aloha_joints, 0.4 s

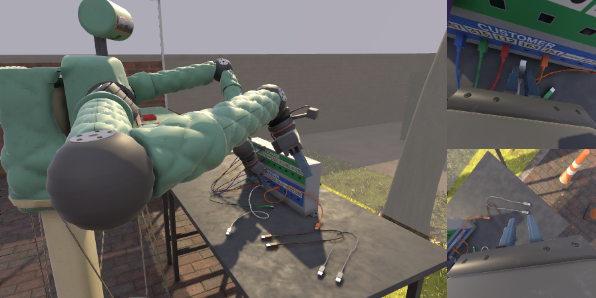R joints 129 91 -124 137 -116 85 -106, 571 -501 316, 44 -23 -87, -47 -89 0, 24. L joints 103 17 -130 118 -128 67 -55, 674 -11 74, 51 8 -86, 15 -99 0, 13. Torso joints 719. Base. Camera 151 -1140 590, 28 92 -28, 96 -29 -2
[1.798, 0.290, -2.264, 2.068, -2.241, 1.168, -0.963, 0.12, 2.256, 1.592, -2.168, 2.394, -2.025, 1.489, -1.845, 0.22, 0.719, 0.000, 0.000, 0.000]

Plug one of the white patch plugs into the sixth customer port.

[1.768, 0.308, -2.246, 2.036, -2.257, 1.166, -1.011, 0.00, 2.259, 1.595, -2.165, 2.395, -2.022, 1.493, -1.848, 0.22, 0.717, 0.000, 0.000, 0.000]
